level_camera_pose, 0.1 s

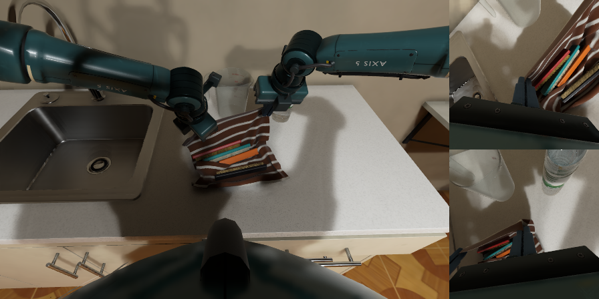R 116 362 467, -12 92 38, 99 8 11, 2. L -69 389 421, 0 88 47, 67 35 -65, 2. Base. Head 0 48. Camera 1403, 0 74 67, 100 0 0
R529591367488592538599508511002 L483597355500588547567535435002 B500500500 E500500

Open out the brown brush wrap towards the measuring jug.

R530593369487592538599508513003 L482597358501590544565533431003
